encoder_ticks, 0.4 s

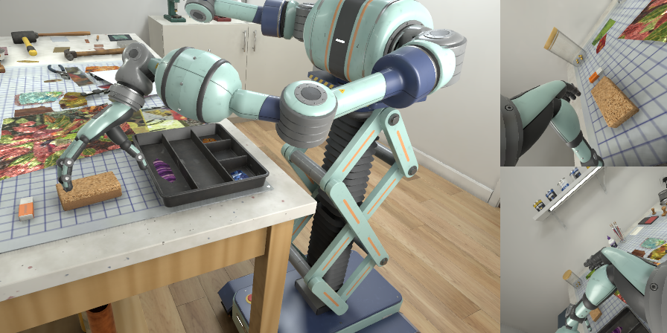R joints 92 43 -46 129 -126 92 -42, 510 -99 426, 54 77 -34, 80 -59 -9, 96, tips 15 -12 123, 21 106 124, 4 106 125, -13 107 122. L joints 78 10 -69 64 29 -92 47, 714 108 66, -5 33 -94, -99 -14 0, 96, tips 15 23 117, 21 -116 117, 4 -117 119, -13 -118 115. Torso joints 391. Camera 754 740 437, -41 -76 -50, -89 45 6
3095,2540,1526,3519,616,3097,1573,96,15,-12,123,21,106,124,4,106,125,-13,107,122,2932,2164,1260,2776,2382,997,2578,96,15,23,117,21,-116,117,4,-117,119,-13,-118,115,391

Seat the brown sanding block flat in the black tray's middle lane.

3095,2541,1527,3519,616,3096,1573,96,15,-12,123,21,106,124,4,106,125,-13,107,122,2956,2086,1272,2654,2382,1046,2558,96,15,23,117,21,-117,118,4,-117,119,-13,-118,115,391
